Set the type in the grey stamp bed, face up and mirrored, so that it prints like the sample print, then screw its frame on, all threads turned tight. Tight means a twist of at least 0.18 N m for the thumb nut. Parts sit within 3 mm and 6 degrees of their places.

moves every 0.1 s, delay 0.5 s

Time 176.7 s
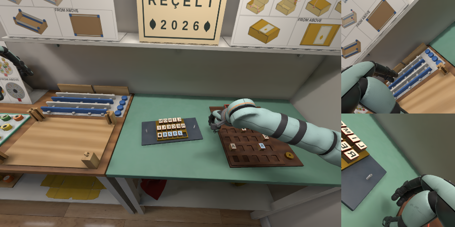C544 R553613347500600500492500600028t512519604i520560605m505560605e616568277 L413545320500600500513500401080t513510603i518411604m503410605e375523234

R535500502500503499500
R527500501
R515500500501501500500
hold
hold
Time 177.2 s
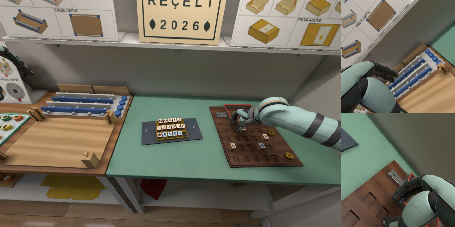C544 R579613350500600500495500600028t512519604i520560605m505560605e626560265 L413545320500600500513500401080t513510603i518411604m503410605e375523234

hold
hold
R501508498500499500500
R501515497500498500500
R501514497
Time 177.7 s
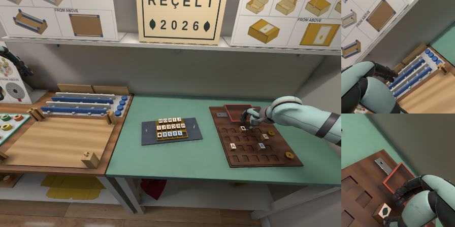C544 R588613351500600500497500600028t512519604i520560605m505560605e629556261 L413545320499600500513500401080t513510603i518411604m503410605e375523234

R500510498
R500506498
hold
hold
hold
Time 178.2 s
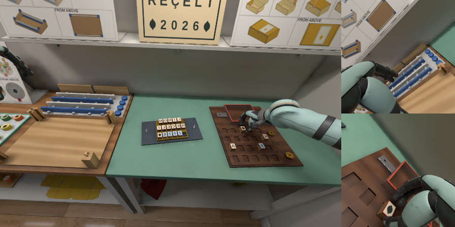C544 R588617351500600500495500600028t512519604i520560605m505560605e628558261 L413545320499600500513500401080t513510603i518411604m503410605e375523234

Rt500505500i500496500m500496500
hold
R501501498i500496500
Rt500499500i500496500m500496500
Rt500502499i500499500m500499500
R501500498t501509498i499497499m500498499
Rt502516495i499495498m500496498
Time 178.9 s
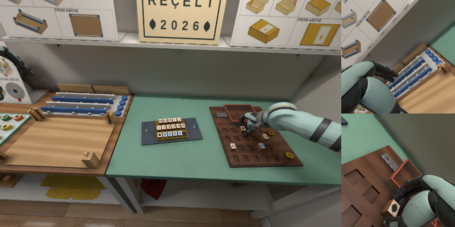C544 R588619351500600500495500600027t512520604i520559605m505559605e628560261 L413545320499600500513500401080t513510603i518411604m503410605e375523234

Rt502516495i499494498m499494497
Rt501515496i499493498m499493498
Rt501513496i499492498
hold
R501499498
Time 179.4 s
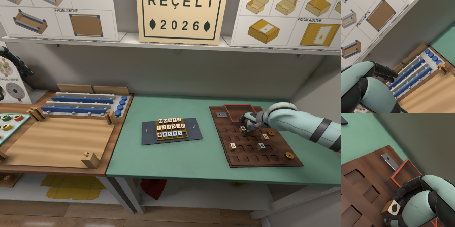C544 R588620351500600500495500600020t513523604i520556605m506556605e628560261 L413545320499600500513500401080t513510603i518411604m503410605e375523234

R501493498
R501484498
R498481497
R492483497500499500500
R481489496
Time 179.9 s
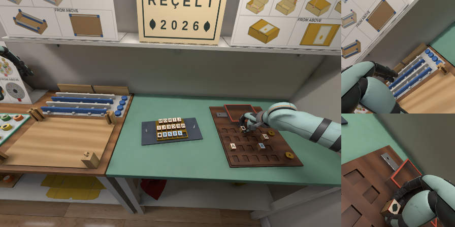C544 R588619351500600500495500600019t513524604i520556605m505556605e628560261 L413545320499600500513500401080t513510603i518411604m503410605e375523234

R468496495501499500500
R460500494501498500500
R455501494
R453501493500499501500
R453501493500499501500
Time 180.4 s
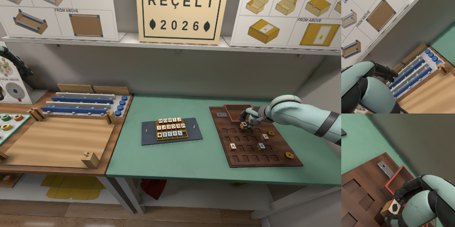C544 R585612351500600500494500600019t513524604i520556605m505556605e628556261 L413545320499600500513500401080t513510603i518411604m503410605e375523234

R453501493500498501500
R453501493500498500500
R453501493
R453501493500499500500
R455501493500498500500t500513496m500493497
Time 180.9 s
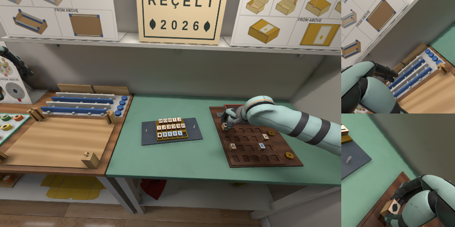C544 R562612348500600500492500600019t513524604i520556605m505556605e622563270 L413545320499600500513500401080t513510603i518411604m503410605e375523234

R459501493500498501500
R465500494
R473500495500499500500
R483501495
R493500497
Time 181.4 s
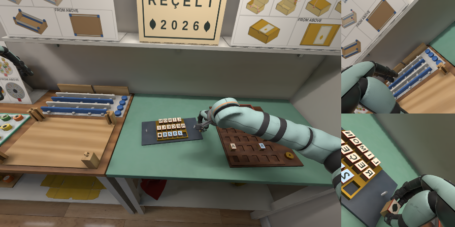C544 R536612345500600500489500599019t513524604i520556605m505556605e608571284 L413545320499600500513500401080t513510603i518411604m503410605e375523234

hold
hold
R501509498
R500516498500499500500
R500513498
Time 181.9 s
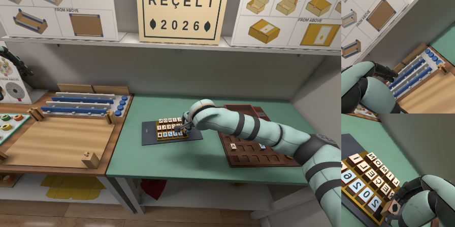C544 R521613344500600500487500599019t512524604i520556605m505556605e596575292 L413545320499600500513500401080t513510603i518411604m503410605e375523234

R501506498
R501505498
R501505498
R501503498
hold
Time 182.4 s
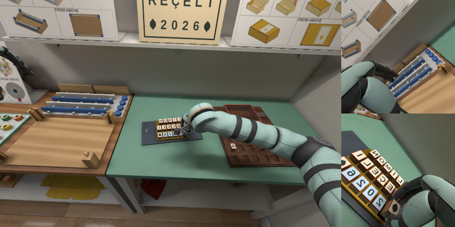C544 R521617344500600500486500599019t512524604i520556605m505556605e595577291 L413545320499600500513500401080t513510603i518411604m503410605e375523234

hold
R500502498t500507499i500497500m500496499
Rt500501500i500500501m500500501
Rt500499500i500501500m500501500
R501501498t500499500i500502500m500502500
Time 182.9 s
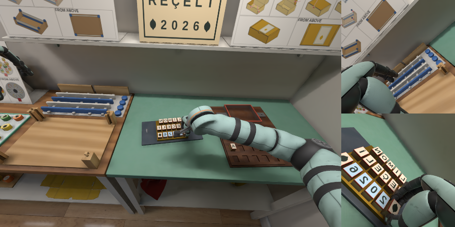C544 R521619344500600500486500599019t512524604i520556605m505556604e595579290 L413545320500600500513500401080t513510603i518411604m503410605e375523234

Rt500498499i500502499m500503499
R501500498m500503500
R501497498m500504501
R500493498
R500488498
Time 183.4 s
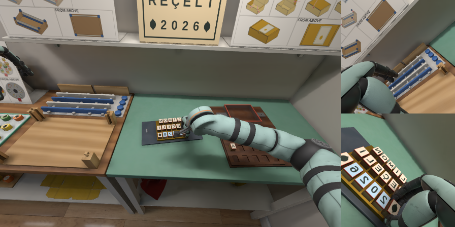C544 R521619344500600500486500599022t512522604i520557605m505556605e595579291 L413545320500600500513500401080t513510603i518411604m503410605e375523234

R500484498t501499501i500501500e493491507
R500479498t501498501
R500477498i500501501
R500486498
R501495498
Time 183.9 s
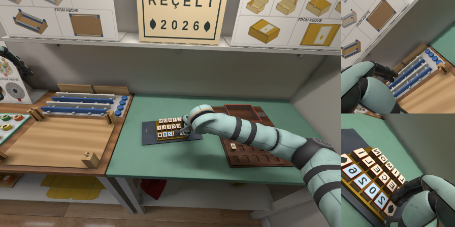C544 R521617344500600500486500599026t512520603i520559605m505560605e595578290 L413545320499600500513500401080t513510603i518411604m503410605e375523234

hold
R500500498
hold
hold
hold
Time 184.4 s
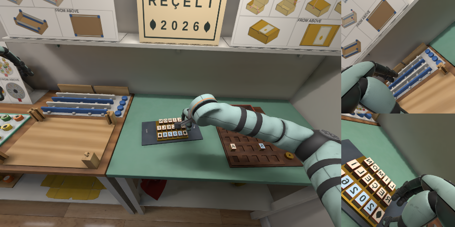C544 R521608344500600500486500599029t513519604i520560606m505560605e595572293 L413545320500600500513500401080t513510603i518411604m503410605e375523234

R500500498
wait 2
R514500501t500504500i500495499m500495500
R529500505500501500500
R541500508501502500500t500504500i500496500
R549501510501502500500i500499500m500499500
R552501511500502500500t500507499i499497500m500497499
R552501511500503500500t500499500i500499500m501500500
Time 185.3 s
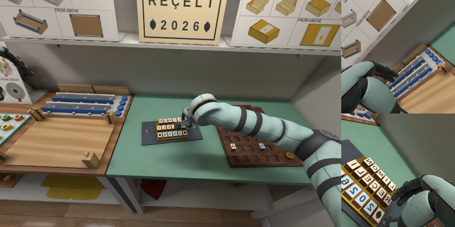C544 R521608344500600500486500599029t513519604i520560606m505560605e595572293 L413545320500600500513500401080t513510603i518411604m503410605e375523234

R552501511500503500500t500505499i500497499m500497499
R553501511500502500500t500498501i500501501m500501501
R553500511500502500500i500501501
R553501511500503500500
R552501511
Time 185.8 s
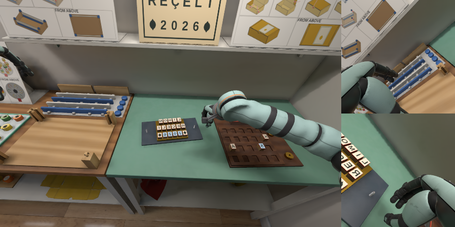C544 R545608350500600500489500599016t513525604i520554605m505554605e610569283 L413545320500600500513500401080t513510603i518411604m503410605e375523234

R552501511501502500500
R550501510501503500500
R545502508500503500500
R532510505500502500500
R517516501501502500500
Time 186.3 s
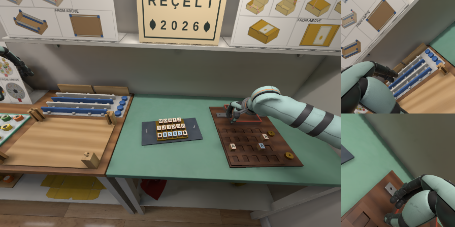C544 R574609357500600500493500600018t513524605i520554606m505555605e622562271 L413545320500600500513500401080t513510603i518411604m503410605e375523234

R507512499
hold
hold
hold
R500502499
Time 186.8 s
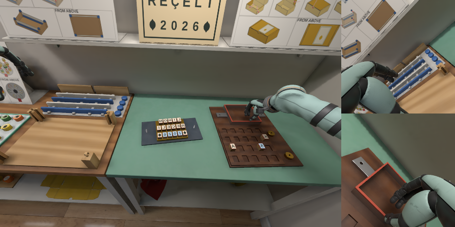C544 R596612362500600499497501600018t513524605i520554606m505555606e625560266 L413545320499600500513500401080t513510603i518411604m503410605e374523234

R499506500
R499510499
R500513498
R501511498
R501508498
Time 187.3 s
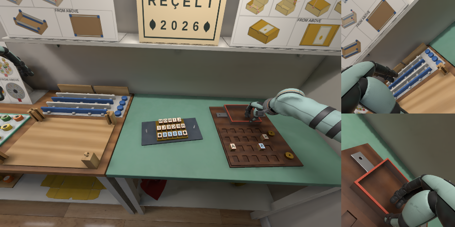C544 R597614362500600500497500600018t513524605i520554606m505555606e626561266 L413545320499600500513500401080t513510603i518411604m503410605e375523234

hold
hold
hold
Rt500506500i500493500m500494500
hold
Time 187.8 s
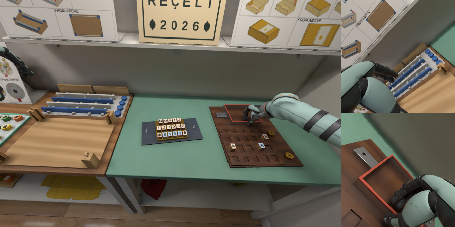C544 R596619363500600500498500600018t513524605i520554606m505555606e625565266 L413545320499600500513500401080t513510603i518411604m503410605e375523234

Rt500506499i500492499m500494499
Rt500506499i500492499m500494499
Rt500505500m500495500
Rt500499500m500495500
Rt500501499m500499500
Rt501512495i498493497m499496497
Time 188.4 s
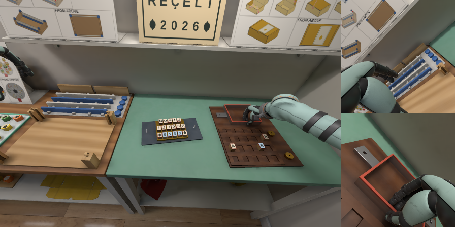C544 R596620363500600500497500600008t513528605i520549606m505550606e624565266 L413545320499600500513500401080t513510603i518411604m503410605e375523234

Rt503524490i497489495m499492495
Rt504530485i496486493m499488493
R500499496502500500500i495486493
R500498495506500500500i495485492
R502497495511501500500
R502494494515501500500i494485493
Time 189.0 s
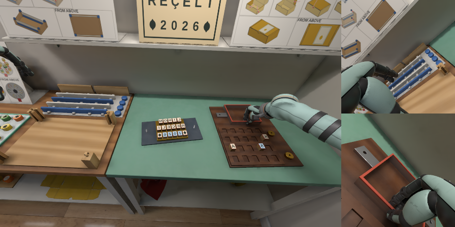C544 R596620363500600500498500600000t513531604i520543605m505544604e624565266 L413545320499600500513500401080t513510603i518411604m503410605e375523234

R501492494517500501500
R501491494519500501500
R501491494519500501500t504526486i494484492m500487491
R500491495518500501500
R499490495514500500500
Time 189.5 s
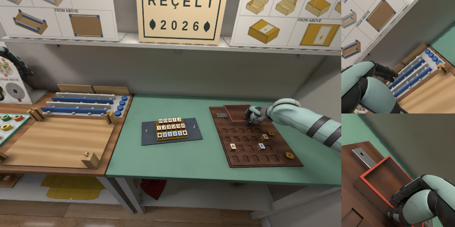C544 R597619362500599512498488599000t513533604i521543605m504544605e626564263 L413545320499600500513500401080t513510603i518411604m503410605e375523234

R497489494507500500500t505524488m499484490
R488491493
R476495490501499500500e490512516
R465498488e488518517
R459499486501499500500
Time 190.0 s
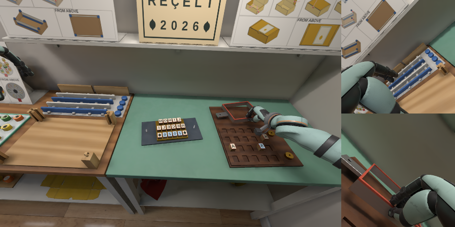C544 R596613362499590543498457590000t512535603i521543606m505546606e630570252 L413545320499600500513500401080t513510603i518411604m503410605e374523234

R455500485
R454500484500498500500
R453500484
R454499485500498501500
R454500485e470525525
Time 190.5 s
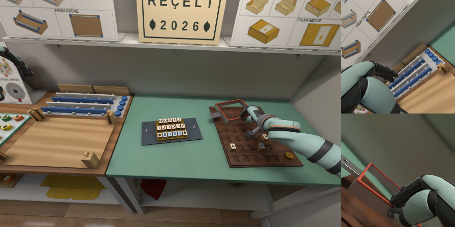C544 R584610358498589546496454589000t512534603i521543606m506546606e629575251 L413545320499600500513500401080t513510603i518411604m503410605e375523234

R454500485501498500500e467524525
R453500485501498500500e464525524
R453500484t507524488i494483492m498483489e461524523
R454500484500498500500e460522522
R454500485e458519520
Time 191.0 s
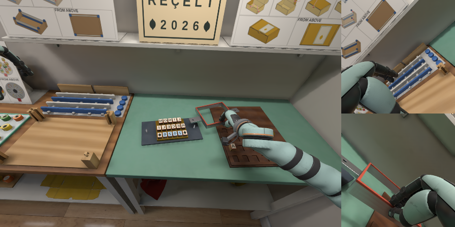C544 R559610351497589546494454589000t511534603i521543606m506546606e620588258 L413545320499600500513500401080t513510603i518411604m503410605e375523234

R454500485500498501500e457516518
R454499485e456513517
R457500485501498500500e459510515
R464501487e466505512
R474503490e476501510
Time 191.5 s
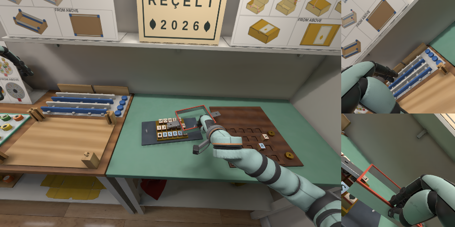C544 R533610343496589546491454588000t512534603i521543606m505546606e604602266 L413545320499600500513500401080t513510603i518411604m503410605e375523234

R486506494500499501500
R495506496
Ri494482491
R500501498
hold
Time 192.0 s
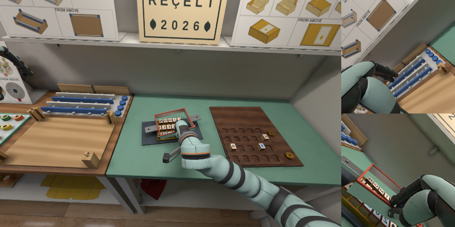C544 R510610337495589546489454588000t512534603i521543606m504546606e583611271 L413545320500600500513500401080t513510603i518411604m503410605e375523234

hold
Rt507524488
Rt508524488
R501500498
Rt509524488
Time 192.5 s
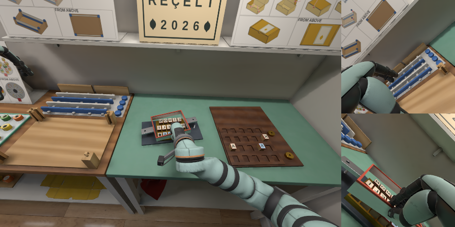C544 R508612336494589546489454588000t512534603i520543606m504546605e580612271 L413545320499600500513500401080t513510603i518411604m503410605e375523234

Rm499483489
Ri494482490
hold
hold
hold
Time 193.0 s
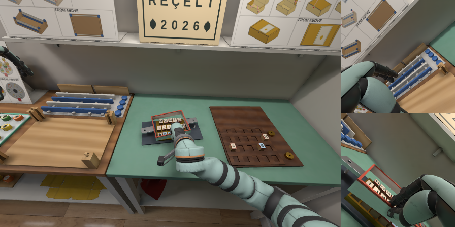C544 R508612336494589546489454588000t512534603i520543606m504545605e580612271 L413545320500600500513500401080t513510603i518411604m503410605e375523234

R501503499498500499500
R501506500496500498500
R501506499
R501504498
R501503498
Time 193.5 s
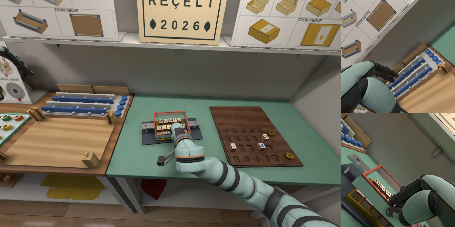C544 R508612336494589546489454588000t515533604i521544606m506544605e580612271 L413545320500600500513500401080t513510603i518411604m503410605e375523234

R501502498
R500502498
R500503498
hold
hold
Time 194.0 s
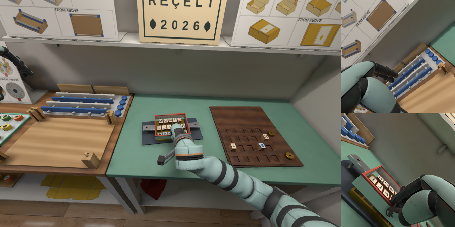C544 R508615337495591542488458590000t515533604i521544606m506544605e579612271 L413545320500600500513500401080t513510603i518411604m503410605e375523234

hold
R501501499499500499500
R501502499498499499500
R500502499497499499500
R500502499497500499500
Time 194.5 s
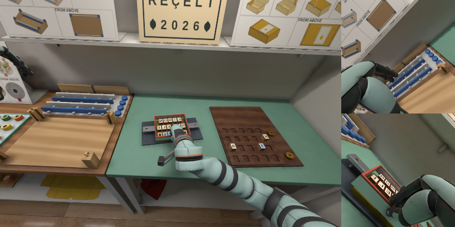C544 R508616337495591542488458590000t515533604i521543606m506544605e580612271 L413545320500600500513500401080t513510603i518411604m503410605e375523234

R500501499497500499500
R500500499497500500500
R501500499498500500500
hold
hold
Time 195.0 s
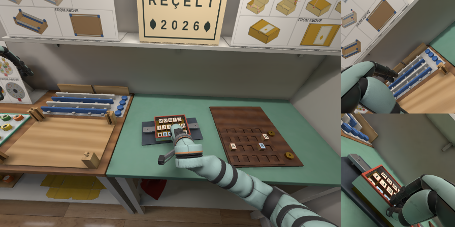C544 R508617337497592539487461591000t515533604i521544606m506544605e579612271 L413545320500600500513500401080t513510603i518411604m503410605e375523234

hold
R500500498
R500500498500500500500t503519491i495486493m498488492
Rt501507498i498495498m499496498
Rt500499500i501500500m500501500
Rt501499500i501501500m500501500
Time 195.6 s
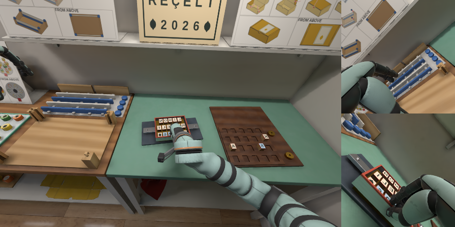C544 R508617337497594535487465593000t515533604i521543606m506544605e578612272 L413545320500600500513500401080t513510603i518411604m503410605e375523234

Rt501499500i500501500m500502500
Rt501499500i500502500m500502500
Rt500495500i500507500m500506500
Rt499491500i500509500m500508500
Rt498493500i499507499
Rt498498500
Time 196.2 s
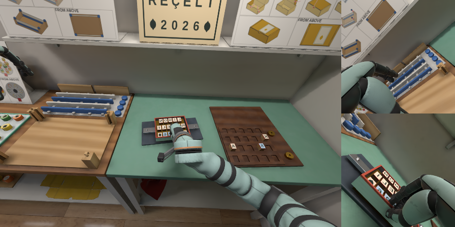C544 R508617337497594535487465593002t514531604i522545606m506546605e578612272 L413545320500600500513500401080t513510603i518411604m503410605e375523234

hold
R501497498
R501492498
R500485498
R500480498e493490514
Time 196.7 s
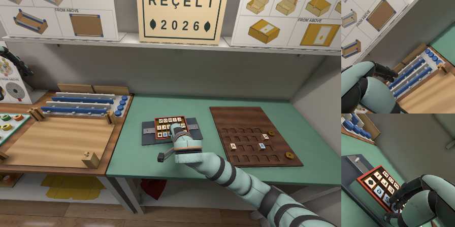C544 R508617337497594535487465593017t514524604i521553606m506553605e578612272 L413545320500600500513500401080t513510603i518411604m503410605e375523234

R500486498
hold
hold
hold
hold
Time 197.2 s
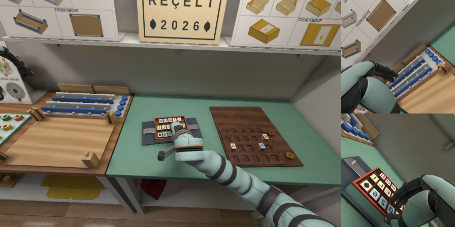C544 R508613337497594535487465593018t513524604i520555605m506555605e576612273 L413545320500600500513500401080t513510603i518411604m503410605e375523234

R514500500499500500500t500496500i500503500m500503500
R529500501498500500500t500491500i500509500m500509500
R542501502496500500500t500491500i500509500m500509500
R549501503495500500500e540485498
R552500504496500499500t500497500e543481496
R553500504496500499500e540480493
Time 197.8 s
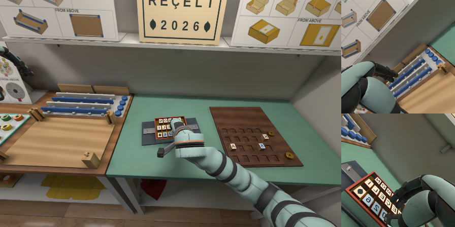C544 R509610337497594534487465593018t513524604i520555605m506555605e575611274 L413545320500600500513500401080t513510603i518411604m503410605e375523234

R554500504495501499500
R553501503495501499500
R553501504495500500500
R553501504496500500500
R554501504496501499500
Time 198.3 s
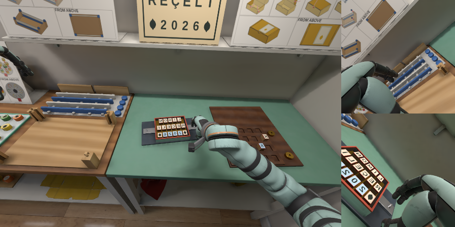C544 R533610339498596528486472595037t513515604i521564605m506564605e595606269 L413545320500600500513500401080t513510603i518411604m503410605e375523234

R554501504495501499500
R553501503495501500500
R554501503496501500500
R554501503496500499500
R553501503496500499500
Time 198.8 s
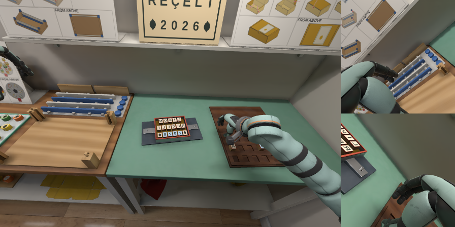C544 R562610342498598519486481597037t513514604i521564605m506564605e616594258 L413545320500600500513500401080t513510603i518411604m503410605e375523234

R553501503496501500500e500494507
R553501503496501499500e497497511
R551502502495501499500e496497515
R546503501495501499500e495499518
R532509500497500499500
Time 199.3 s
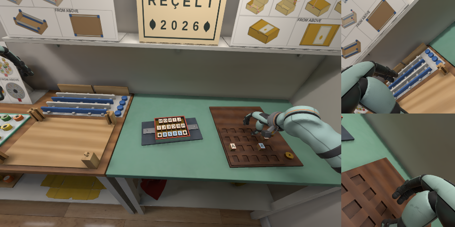C544 R591610345499599510486489598037t513514604i521564605m506564605e628582248 L413545320500600500513500401080t513510603i518411604m503410605e375523234

R517515499498500499500
R507512498
hold
R500500497500501500500
hold
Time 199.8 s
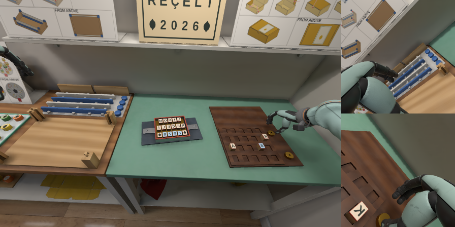C544 R618611347499600502487498599037t513514604i521564605m506564605e630576246 L413545320499600500513500401080t513510603i518411604m503410605e374523234

hold
R499509498
R498517498
R499517497
R500512497
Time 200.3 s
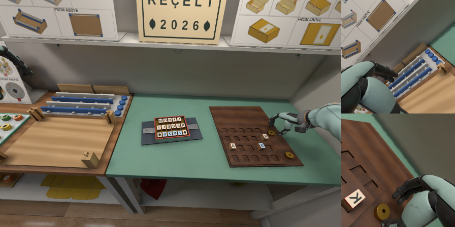C544 R620615347500600500487500599037t513514604i521564605m506564605e630578247 L413545320499600500513500401080t513510603i518411604m503410605e375523234

R500506497
R500502497
hold
hold
Rt500503500i499498500m500497500
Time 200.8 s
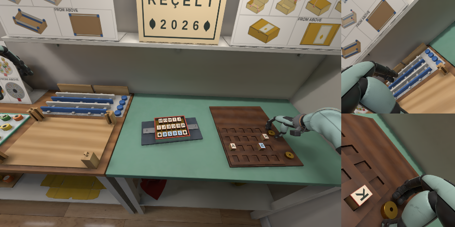C544 R620621347500600500487500599037t513514604i521564605m506564605e629580247 L413545320499600500513500401080t513510603i518411604m503410605e374523234

Rt500505500i499496500m500495500
Rt500505500i500496500m500495500
Rt500504500i500496500m500495500
Rt500504500i500496500m500495500
Ri500496500m500495500
Rt500499500i500496500
Ri500498500m499500499
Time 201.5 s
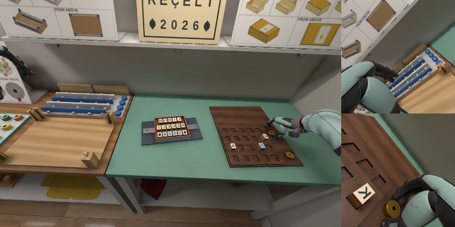C544 R620622347500600500487500599031t513518604i520561605m506561605e628581247 L413545320499600500513500401080t513510603i518411604m503410605e375523234

Rt500505499i500499500m499497499
Rt501512497i500498499m499495498
Rt501516497i499496499m500493498
Rt501514497
Ri499494498m500493497
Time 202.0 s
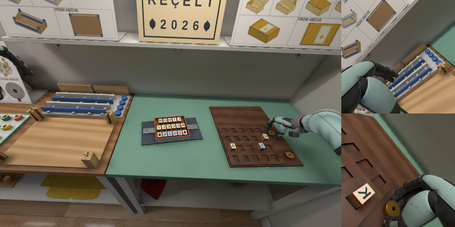C544 R620622347500600500487500599024t513519604i520556605m506556606e628581247 L413545320499600500513500401080t513510603i518411604m503410605e375523234

R501500498
R501497498
R500489497i499494499
R500481497
R498478497
